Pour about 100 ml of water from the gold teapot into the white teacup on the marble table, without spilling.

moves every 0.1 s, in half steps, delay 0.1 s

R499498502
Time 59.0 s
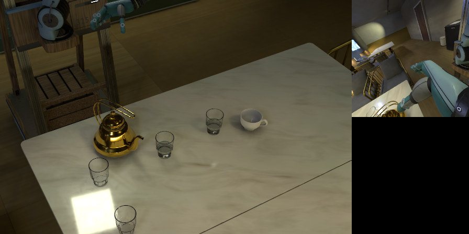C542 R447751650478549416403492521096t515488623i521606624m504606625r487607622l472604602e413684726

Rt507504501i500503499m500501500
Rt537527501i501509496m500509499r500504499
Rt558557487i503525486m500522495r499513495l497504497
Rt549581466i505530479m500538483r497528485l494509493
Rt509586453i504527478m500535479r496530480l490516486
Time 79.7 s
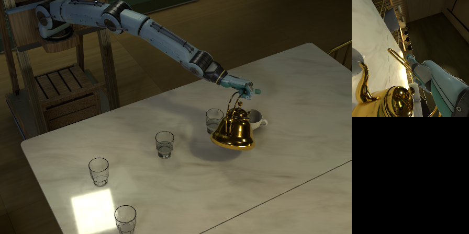C542 R579794590534571438591460504000t563597579i523546556m505544553r488542554l471547572e455749668

hold
hold
hold
hold
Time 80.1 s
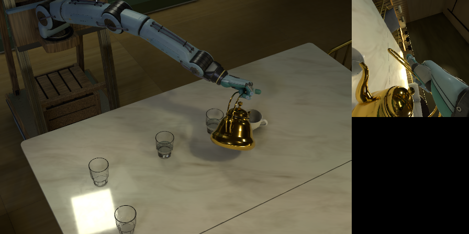C542 R579794590534571438592460504000t563597579i523546556m505544553r488542554l471547572e455749668

hold
hold
hold
hold
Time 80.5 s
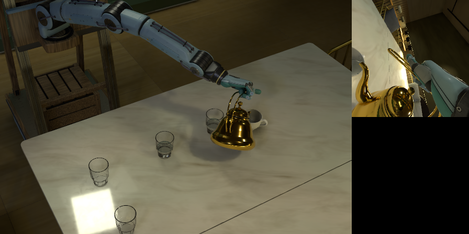C542 R579794590534571438592460504000t563597579i523546556m505544553r488542554l471547572e455749668

hold
hold
hold
R497490505495500504500
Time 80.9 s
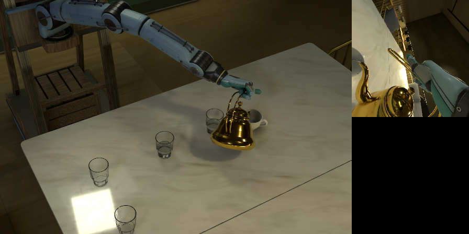C542 R579794590534571438592460504000t563597579i523546556m505544553r488542554l471547572e455749668

hold
hold
R496492503
hold
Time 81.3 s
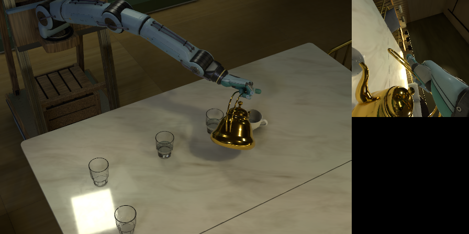C542 R579794590533570437592461505000t563597579i523546556m505544553r488542554l471547572e456749668

hold
hold
hold
hold
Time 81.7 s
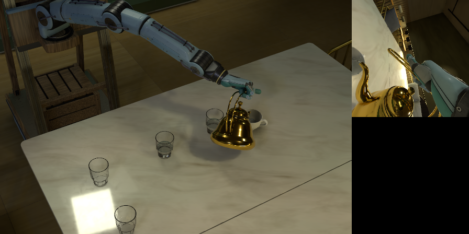C542 R579794590533570437592461504000t563597579i523546556m505544553r488542554l471547572e456749668

hold
hold
hold
hold
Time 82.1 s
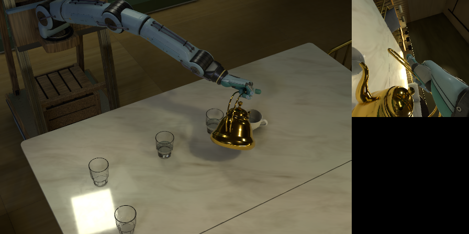C542 R579794590533570437592461504000t563597579i523546556m505544553r488542554l471547572e456749668

hold
R498490504
R498490504496500503500
hold
